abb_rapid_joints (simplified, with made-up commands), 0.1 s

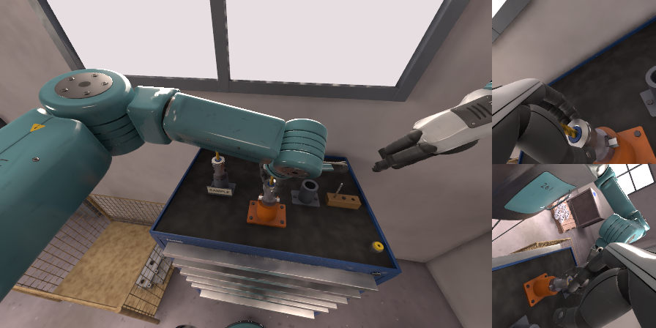R joints 69 66 -27 115 123 -91 -57, 366 -252 276, 32 15 -94, -28 96 6, 17, tips 15 25 125, 15 69 126, 7 43 74. L joints 107 0 -97 101 68 -97 116, 428 -54 142, 0 0 -100, -97 -26 0, 35, tips 16 -21 124, 21 -71 125, 4 -71 125. Torso joints 374. Base. Camera 131 4 478, 75 3 -66, 4 -100 0
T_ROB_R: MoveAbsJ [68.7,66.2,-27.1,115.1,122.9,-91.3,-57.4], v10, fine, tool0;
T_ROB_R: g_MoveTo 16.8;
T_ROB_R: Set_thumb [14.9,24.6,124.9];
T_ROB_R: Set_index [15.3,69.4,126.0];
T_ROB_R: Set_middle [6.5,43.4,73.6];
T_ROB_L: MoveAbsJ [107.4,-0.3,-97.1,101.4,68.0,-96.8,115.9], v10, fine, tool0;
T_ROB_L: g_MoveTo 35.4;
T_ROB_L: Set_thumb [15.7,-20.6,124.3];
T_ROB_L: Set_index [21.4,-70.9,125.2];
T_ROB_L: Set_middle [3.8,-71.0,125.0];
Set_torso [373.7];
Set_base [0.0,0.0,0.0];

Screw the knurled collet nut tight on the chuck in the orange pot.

T_ROB_R: MoveAbsJ [68.1,66.4,-27.2,115.3,122.7,-91.0,-57.7], v30, fine, tool0;
T_ROB_R: g_MoveTo 17.0;
T_ROB_R: Set_thumb [14.8,24.6,124.9];
T_ROB_R: Set_index [15.2,69.2,125.9];
T_ROB_R: Set_middle [6.5,43.5,73.3];
T_ROB_L: MoveAbsJ [104.7,9.0,-95.5,109.2,61.6,-83.3,93.0], v400, fine, tool0;
T_ROB_L: g_MoveTo 20.6;
T_ROB_L: Set_thumb [16.0,-33.8,122.0];
T_ROB_L: Set_index [20.4,-62.4,123.4];
T_ROB_L: Set_middle [4.1,-67.4,124.0];
Set_torso [376.5];
Set_base [-0.1,-0.2,0.0];
